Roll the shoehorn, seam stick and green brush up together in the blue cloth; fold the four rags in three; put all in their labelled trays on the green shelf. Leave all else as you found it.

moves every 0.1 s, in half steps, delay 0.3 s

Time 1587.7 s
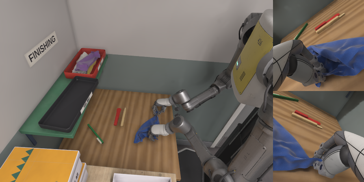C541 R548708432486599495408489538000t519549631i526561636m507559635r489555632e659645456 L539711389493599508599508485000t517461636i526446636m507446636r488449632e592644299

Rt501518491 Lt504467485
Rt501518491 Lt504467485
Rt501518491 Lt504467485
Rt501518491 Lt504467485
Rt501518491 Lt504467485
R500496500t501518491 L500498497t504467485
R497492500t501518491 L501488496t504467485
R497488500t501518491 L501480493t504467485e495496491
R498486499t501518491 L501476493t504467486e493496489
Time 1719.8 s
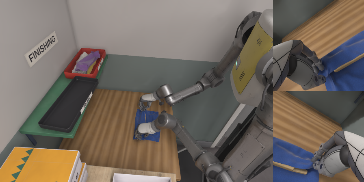C541 R523706440489599496405491529000t518549632i527559636m506554633r488552632e637645458 L521707387500600506599500489011t516463634i525436635m507436635r488435631e590645305

Rt501514494 L500508500t498511500i500489500m500489500r500489500
Rt501514494 L501510498
Rt501514494 L501514498i500496500m500496500
Rt501514494 L503516500
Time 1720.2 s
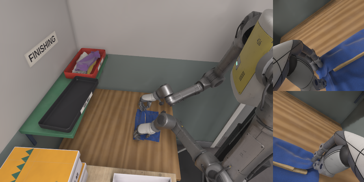C541 R523706440489599496405491529000t518549632i527559636m506554633r488552632e637645458 L521708387502600506599499489033t515474634i525424635m506424635r488424631e590645305

Rt501514494 L503512500t500501500
Rt501514494
Rt501514494
Rt501514494
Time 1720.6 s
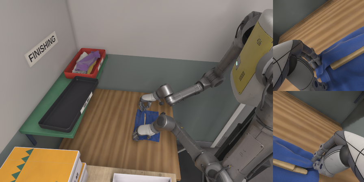C541 R523706440489599496405491529000t518549632i527559636m506554633r488552632e637645458 L521711387502600506599499489045t514479634i525419635m506419635r488418631e590645306

Rt501514494 Lt500498500r500501500
Rt501514494 Lm500499501r500502500
Rt501514494 L504500498500500500500t501490498i500505499m500502500r500505500
Rt501514494 L506500499t501483496i499510498m500504499
Rt501514494 L506502499500500503500t502480495i499512498m500506499r500504500e497500498
Rt501514494 Lt499506502i500497501m500499501r500501500
Rt501514494 L504498498t498509503i501497501m500500501r500503500
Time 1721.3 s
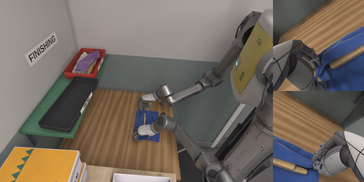C541 R523706440489599496405491529000t518549632i527559636m506554633r488552632e637645458 L521711387501600506599499489041t514476634i525420635m506419635r488421631e590645306

Rt501514494 L504498498502500501500t499507503i501500501m500503501r500504500
Rt501514494 Lt500499501i500503501m500504501r500504500
Rt501514494 L503500500500500503500t501496500i500503500m500504500r500505500
Rt501514494 Lt501496500i500505500m500504500
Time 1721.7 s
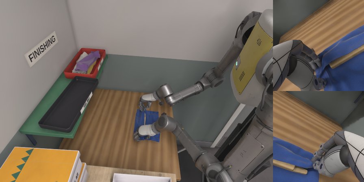C541 R523706440489599496405491529000t518549632i527559636m506554633r488552632e637645458 L522712387500600506599501489031t515471634i524424635m506422635r488424631e590645305

Rt501514494 Lt501495500i500505500m500505500r500504500
Rt501514494 L503500500500500503500i500504500m500505500r500503500
Rt501514494 Lt501496500i500505500m500504500r500504500
Rt501514494 L503500500500500503500t501496500i500505500m500504500r500504500
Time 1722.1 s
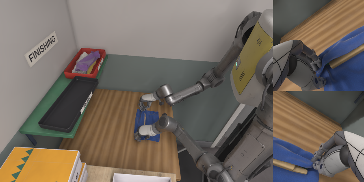C541 R523706440489599496405491529000t518549632i527559636m506554633r488552632e637645458 L522711387498600507599502489023t516468634i525429635m507428635r488431631e591645305

Rt501514494 L501500498500500503500t501496500i500505500m500504500r500505500
Rt501514494 L501500498500500503500t501496500i500506500m500504500
Rt501514494 L503500500500500503500t501495500i500506500m500504500r500505500
Rt501514494 L503500500500500503500i500506499m500504500r500505500
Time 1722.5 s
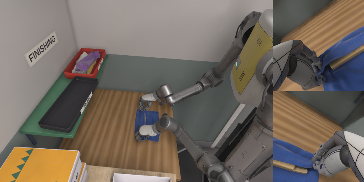C541 R523706440489599496405491529000t518549632i527559636m506554633r488552632e637645458 L522711387497600507599504489013t516463634i525435636m507433635r488436631e591645305

Rt501514494 L503500500500500503500t501495500i500507499m500504500r500505500
Rt501514494 Lt501495500i500506500m500505500r500506500
Rt501514494 Lt501495500i500506500m500505500r500506500
Rt501514494 Lt501494499i499507498m500505500
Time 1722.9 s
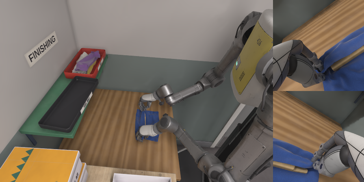C541 R523706440489599496405491529000t518549632i527559636m506554633r488552632e637645458 L522711387495600507599506489003t517459635i525441636m507438635r488442632e592645305

Rt501514494 Lt501493499i499504499m500505500
Rt501514494 Lt501497499m500506500
Rt501514494 Lt501494498m500502499
Rt501514494 Lt502485495i498509497m499504497
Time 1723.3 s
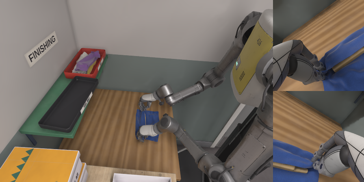C541 R523706440489599496405491529000t518549632i527559636m506554633r488552632e637645458 L522711387494600507599506489000t517457636i526444636m507443636r488448632e592645305

Rt501514494 Lt503476491i497513495m499506496
Rt501514494 Lt503472489i496515494m499508496
Rt501514494 Lt503473489
Rt501514494 Lt503473489
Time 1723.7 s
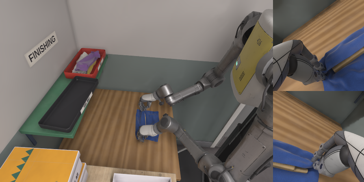C541 R523706440489599496405491529000t518549632i527559636m506554633r488552632e637645458 L522711387494600507599507489000t517457636i526445636m506444636r488449632e592645305

Rt501514494 Lt503473490
Rt501514494 L500496500t503473490
Rt501514494 L497492500t503474489
Rt501514494 L494488501t503474489
Rt501514494 L493484499t503474489
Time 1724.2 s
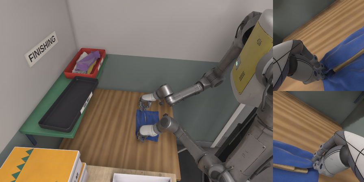C541 R523706440489599496405491529000t518549632i527559636m506554633r488552631e637645458 L522711387494600507599506489000t517456635i527446636m506444635r488449632e592645305

Rt501514494 L493484499t503473489
Rt501514494 L494484501t503474489
Rt501514494 L494486501t503474489
Rt501514494 L494486501t503474489
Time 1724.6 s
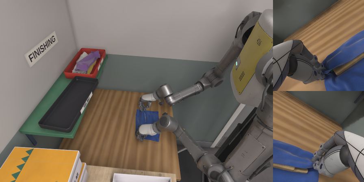C541 R523706440489599496405491529000t518549632i527559636m506554633r488552632e637645458 L521709387494600507599506489000t517456635i527446636m506444636r488449632e592645305

Rt501514494 L496490499t503474489
Rt501514494 Lt503474489
Rt501514494 Lt503474489
Rt501514494 Lt503474489
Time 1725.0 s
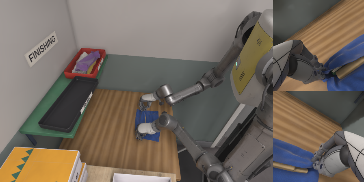C541 R523706440489599496405491529000t518549632i527559636m506554633r488552632e637645458 L519706387494600507599506489000t517456635i527446636m506444636r488449632e591645305

Rt501514494 Lt503474489
R496494499t501514494 L497496500502498501500t503474489
R489490501t501514494 L492494501500496503500t503474489
R483488502499498502500t501514494 L489494501t503474489
R482488504t501514494 L488494503500496503500t503474489
R482488504499498502500t501514494 L488494503t503474489
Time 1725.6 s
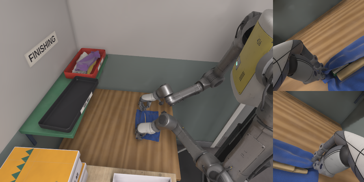C541 R523706440489599496405491529000t518549632i527559636m506554633r488552631e637645458 L519706387494600507599507489000t517456635i527446636m506444636r488449632e590645305

R482488504498498503500t501514494 L489496501500496503500t503474489
R483492502t501514494 L487496500500496503500t503474489
R483492502499498502500t501514494 L487496500500496503500t503474489
R483494502499498502500t501514494 L487496500502496501500t503474489e485498506
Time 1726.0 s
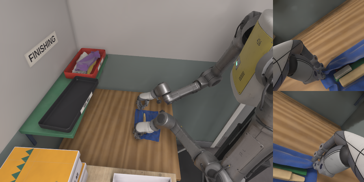C541 R518703441488599494404490527000t518549632i527559636m506554633r488552631e633644459 L515705388492599507599508492000t517456635i527446636m506444636r488449632e589645306

R482496504499498502500t501514494 L487498500502496501500t503474489
R483498502499498502500t501514494e479494511 L487498500t503474489
R483498502t501514494 L487498500t503474489
R483498502t501514494 L489498501t503474489
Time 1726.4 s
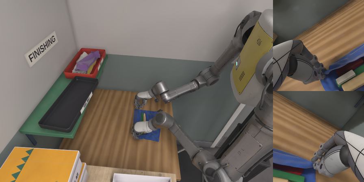C541 R514702441487599493404489526000t518549632i527559636m506554633r488552631e630644460 L512704388491599507599510495000t517456635i527446636m506444636r488449632e588645308

R483500502t501514494 L489500501t503474489
R483500502t501514494 L489502501t503474489
R483502502t501514494 L487502500t503474489
R482502501t501514494 L486500502t503474489
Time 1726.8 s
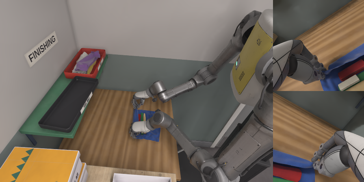C541 R510702442487599492404489526000t518549632i527559636m506554633r488552631e626643461 L509705388490599508599510496000t517456635i527446636m506444636r488449632e586645308

R483504499t501514494 L486500502t503474489
R483504502t501514494 L487502500t503474489
R483506502t501514494 L489504501t503474489
R489504501t501514494 L492502501t503474489
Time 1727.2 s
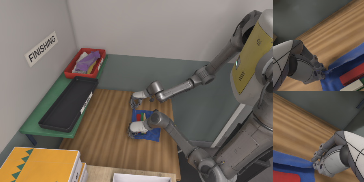C541 R507703442487599493404489526000t518549632i527559636m506554633r488552631e622642461 L507705388490599508599510496000t517456635i527446636m506444636r488449632e584645310

Rt501514494 Lt503474489
Rt501514494 Lt503474489
Rt501514494 Lt503474489
Rt501514494 Lt503474489
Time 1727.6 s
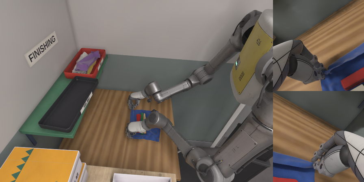C541 R503705443487599493404489526000t518549632i527559636m506554633r488552631e619641459 L504706389490599508599510496000t517456635i527446636m506444636r488449632e582644311

Rt501514494 Lt503474489
R500500500t501514494 L500500500t503474489
R497502500497498500500t501514494 L494504501t503474489
R494504501t501514494 L487508500499498502500t503474489
R495504503494498501500t501514494 L486510502t503474489
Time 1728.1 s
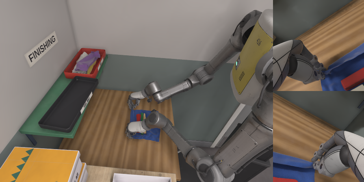C541 R503704443487599493404489526000t518549632i527559636m506554633r488552631e619642459 L504706389490599508599510496000t517456635i527446636m506444636r488449632e582644311

R495504503t501514494 L486508502t503474489
R495504503496498502500t501514494 L489508501t503474489
R494504501496498502500t501514494 L489506501t503474489
R496504502494498501500t501514494 L490504500500498500500t503474489
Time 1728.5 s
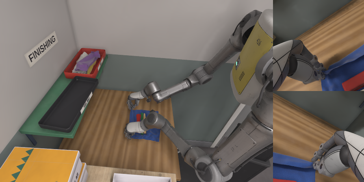C541 R502705443487599490404489525000t518549632i527559636m506554633r488552631e618641460 L501708389490599507599511497000t517456635i527446636m506444636r488449632e581644312

R496504502494498501500t501514494 L490502500t503474489
R496502502496498502500t501514494 L492502501t503474489
R496502502496498502500t501514494 L494502501t503475490i495513495
R496502502496498502500t501514494 L497500500t502483494i496507497m500503498r500497500
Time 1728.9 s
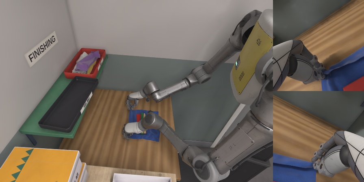C541 R501707443486598487403489524000t518549632i527559636m506554633r488552631e616640461 L499709389490599507599510497000t517456635i527446636m506444636r488449632e579644314

R496500502496498502500t501514494 L496498499t501493498i498502499m500502499r500496500
R499500502496498502500t501514494 L496498499t500502499i499496500m500497500r500492500
R499500502496498502500t501514494 L496498499t500499499i500497500m501500500r500497500
R500500500494498501500t501514494 Lt500501499i500491501m501496500r500496500
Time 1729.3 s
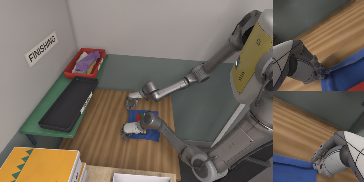C541 R499708443486598484403490523000t518549632i527559636m506554633r488552631e615640462 L497710389490599507599510497000t517456635i526446636m506444636r488448632e578644315

R500500500494498501500t501514494 L498496499t501498499i500495499m500499500r500499500
R500500500496498502500t501514494 L498496499t500501499i500490498m500496500r500496500
R500498500496498502500t501514494 L497496500t500500499i501497499m499500500r500499500
Rt501514494 L500494500t499504500i500497500m500497500r500497500
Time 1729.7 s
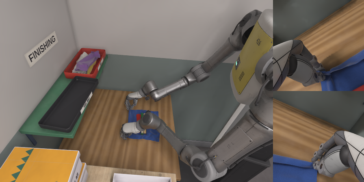C541 R498708444485597480403489521000t518549632i527559636m506554633r488552631e614639463 L496710390490599507599510497000t517459635i525444636m507443636r488442631e577644315

R503498500t501514494 L500492500m500497500r500497500e491496498
Rt501514494 L500488500t499507501i500496500m500493500r500494500e490496497
Rt501514494 L499482502t500502500i500498500m500497500r500498500
Rt501514494 L500478503t499504500i500496500m500496500r500496500
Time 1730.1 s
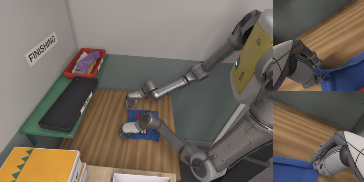C541 R498708444484596477403489521000t518549632i527559636m506554633r488552631e614639465 L495709390490599507599510497004t517459634i525437636m506440635r488439631e577644315

Rt501514494 L502476501t500501500i500499500m500499500r500499500
Rt501514494 L503474502t499505500i500496500m500496500r500495500
Rt501514494 L503478502t499507500i500494500m500494500r500494500
Rt501514494 L502486501t499506500
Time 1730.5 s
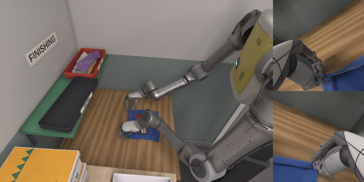C541 R498708444484596477403489521000t518549632i527559636m506554633r488552631e614639465 L495706390490599507599511497013t516464634i525435635m506434635r488434631e576643315

Rt501514494
Rt501514494
Rt501514494
Rt501514494
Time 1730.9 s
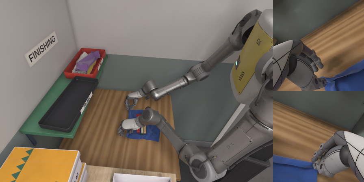C541 R498708444484596477403489521000t518549632i527559636m506554633r488552631e614639465 L495702390490599507599510497026t515471634i525429635m506428635r488428631e576643314

Rt501514494 L506496502t500501500i500499500m500499500r500499500
Rt501514494 L518490506501500498500
Rt501514494 L530486511502500497500t500501500i500498500m500498500r500498500
Rt501514494 L534484512502500497500t500501500i500499500m500499500
Rt501514494 L536486513502500497500t500502500i500498500m500498500r500498500
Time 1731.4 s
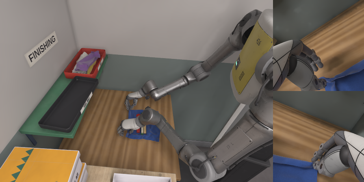C541 R498708444484596477403489521000t518549632i527559636m506554633r488552631e614639465 L495702390490599507599510497028t515471634i525428635m506428635r488427631e576643314

Rt501514494 L536488513i500499500m500499500
Rt501514494 L534490514501500498500t500502500i500499500m500499500e509504505
Rt501514494 L533492516501500496500i500499500m500499500
Rt501514494 L533494516r500499500
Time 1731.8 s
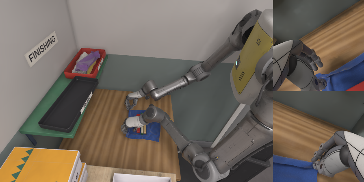C541 R498708444484596477403489521000t518549632i527559636m506554633r488552631e614639465 L502700393492599509600508498031t515473634i525426635m506425635r488425631e580644314

Rt501514494 L532496518502500497500t500501500i500499500m500499500
Rt501514494 L532498518t500501500i500499500m500499500r500498500e500500503
Rt501514494 L531498519501500498500e492498501
Rt501514494 L529500518t500501500i500499500m500499500e489498504
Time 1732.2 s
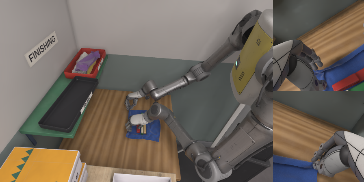C541 R498708444484596477403489521000t518549632i527559636m506554633r488552631e614639465 L508698396494599509600506498034t514474634i525424635m506424636r488424631e583645315

Rt501514494 L531502519500502497500e498500509
Rt501514494 L531504519t500501500e507502513
Rt501514494 L531506522e511502519
Rt501514494 L531508522t500501500i500499500m500499500e511504519
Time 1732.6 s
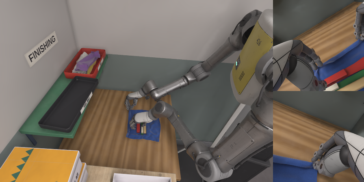C541 R498708444484596477403489521000t518549632i527559636m506554633r488552631e614639465 L514698400495599510600505498036t514475634i525423635m507423636r488422632e583645316

Rt501514494 L530510524e511504521
Rt501514494 L530512524r500499500e511504521
Rt501514494 L529514525
Rt501514494 L529514525501500498500t500501500
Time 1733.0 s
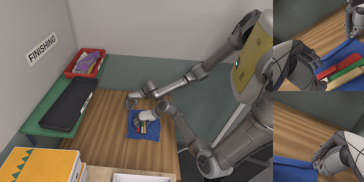C541 R498708444484596477403489521000t518549632i527559636m506554633r488552631e614639465 L521699405496599510600504497037t514476634i525423635m507422636r488422632e585646319

Rt501514494 L529516525
Rt501514494 L524514524
Rt501514494 L514510514
Rt501514494
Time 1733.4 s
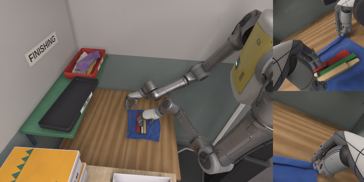C541 R498708444484596477403489521000t518549632i527559636m506554633r488552631e614639465 L527703410496599510600504497039t514477634i525422635m507422636r488421632e588647323

Rt501514494
Rt501514494
Rt501514494
Rt501514494
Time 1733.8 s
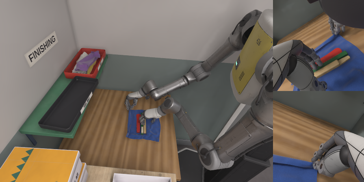C541 R498708444484596477403489521000t518549632i527559636m506554633r488552631e614639465 L530705414497599510600504497039t514477634i525422635m507422636r488421632e590647326

Rt501514494 L502498497
Rt501514494
Rt501514494
Rt501514494 L501498498
Rt501514494
Rt501514494
Rt501514494 L500500500498500499500
Rt501514494 L499504502496500499500
Rt501514494 L499504502496500499500
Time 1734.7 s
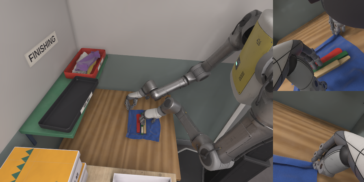C541 R498708444484596477403489521000t518549632i527559636m506554633r488552631e614639465 L530705414497599510600504497039t514477634i525422635m507422636r488421632e590647326

Rt501514494 L499504502496500499500
Rt501514494 L497506500494500501500
Rt501514494 L500506500494500501500
Rt501514494 L503504500
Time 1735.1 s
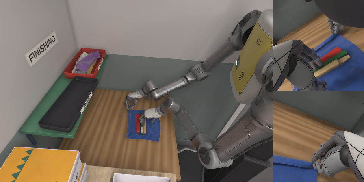C541 R498708444484596477403489521000t518549632i527559636m506554633r488552631e614639465 L530706414497600508600503497039t514477634i525422635m507422636r488421632e589647327

Rt501514494 L501506498
R501498498t501514494 L501506498
Rt501514494 L501504498
Rt501514494 L503504500
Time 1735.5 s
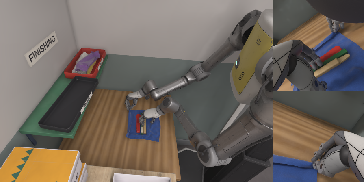C541 R498708444484596477403489521000t518549632i527559636m506554633r488552631e614639465 L529707414497600505600503497039t514477634i525422635m507422636r488421632e589646329

Rt501514494 L503506500m500499500
Rt501514494
Rt501514494 L504504498
Rt501514494 L505502497
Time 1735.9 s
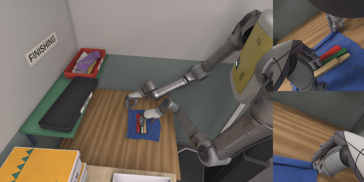C541 R498708444484596477403489521000t518549632i527559636m506554633r488552631e614639465 L529708414497600505600503497039t514477634i525422635m506422635r488421632e589646329

Rt501514494 L508500496
Rt501514494 L508500496
Rt501514494 L508500499
Rt501514494 L508502499
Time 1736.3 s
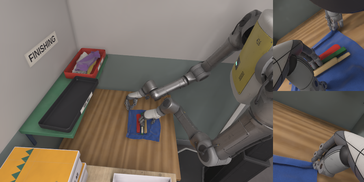C541 R498708444484596477403489521000t518549632i527559636m506554633r488552631e614639465 L530709414497600505600503497040t514477634i525422635m506421635r488421632e589646330

Rt501514494
Rt501514494 L507500498m500501500
Rt501514494 L507500498
Rt501514494 L507502498
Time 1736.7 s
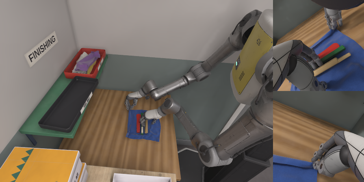C541 R498708444484596477403489521000t518549632i527559636m506554633r488552631e614639465 L531709414497600505600503497040t514477634i525422635m506421635r488421632e590647329

Rt501514494 L507502498
Rt501514494
Rt501514494
Rt501514494
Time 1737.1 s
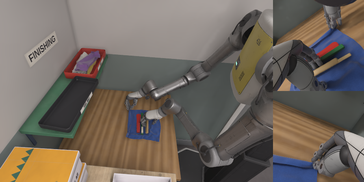C541 R498708444484596477403489521000t518549632i527559636m506554633r488552631e614639465 L532710414497600505600503497039t514477634i525422635m506421635r488421632e591647329

Rt501514494
Rt501514494
Rt501514494 L501496498
Rt501514494 L504492498
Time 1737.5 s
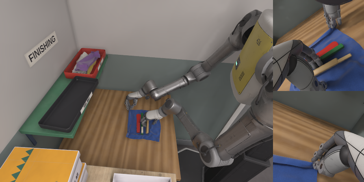C541 R498708444484596477403489521000t518549632i527559636m506554633r488552631e614639465 L533710414497600505600503497039t514477634i525422635m506422635r488421632e591647329

Rt501514494 L504490498e491498498
Rt501514494 L504492498e491498498
Rt501514494 L503494500
Rt501514494 L506498499
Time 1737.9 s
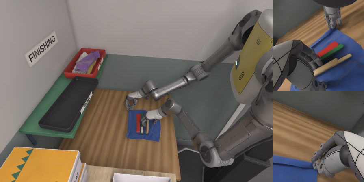C541 R498708444484596477403489521000t518549632i527559636m506554633r488552631e614639465 L533709414497600505600503497039t514477634i525422635m506422635r488421632e591647329

Rt501514494 L508498499
Rt501514494 L508498499
Rt501514494 L508498499
Rt501514494 L510500497
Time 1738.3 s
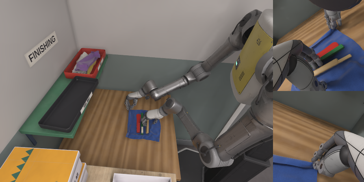C541 R498708444484596477403489521000t518549632i527559636m506554633r488552631e614639465 L533709414497600505600503497039t514477634i525422635m506422635r488421632e591647328

Rt501514494 L510500497
Rt501514494 L507500498
Rt501514494 L507500498
Rt501514494 L507500498
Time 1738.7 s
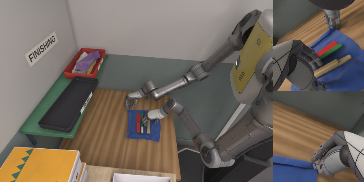C541 R498708444484596477403489521000t518549632i527559636m506554633r488552631e614639465 L535709414497600505600503497039t514477634i525422635m506422635r488421632e592647328

Rt501514494 L507500498
Rt501514494 L507502498
Rt501514494
Rt501514494 L503504500
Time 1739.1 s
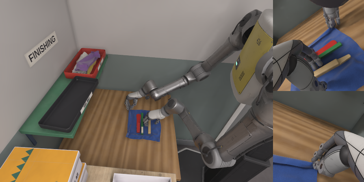C541 R498708444484596477403489521000t518549632i527559636m506554633r488552631e614639465 L536709414497600505600503497039t514477634i525422635m506422635r488421632e593647328

Rt501514494 L503504500
Rt501514494
Rt501514494 L501502498
Rt501514494 L501500498
